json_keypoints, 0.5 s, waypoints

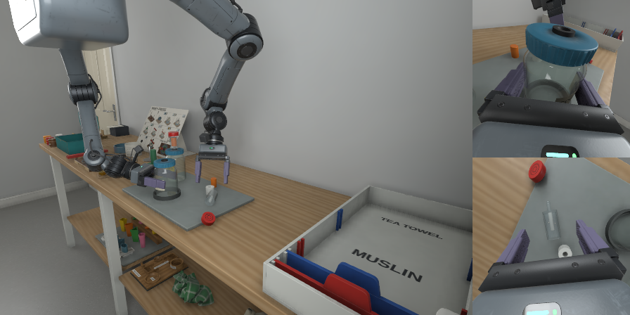R 340 -105 89, -33 -25 -91, -62 79 0, 88. L 257 46 73, 54 -83 -17, -84 -55 0, 86. Camera -228 -781 416, 69 67 -27, 70 -71 0
{"right": {"points": [378.7, -74.2, 198.7, 373.0, -147.1, 89.3, 306.3, -62.2, 89.5]}, "left": {"points": [193.0, 145.4, 94.1, 212.9, 17.4, 73.2, 302.0, 75.3, 73.4]}}

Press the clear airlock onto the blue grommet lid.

{"right": {"points": [381.5, -75.9, 189.8, 375.2, -149.7, 81.1, 308.5, -64.9, 81.0]}, "left": {"points": [193.0, 145.1, 94.1, 219.6, 21.5, 73.2, 295.1, 70.5, 73.4]}}
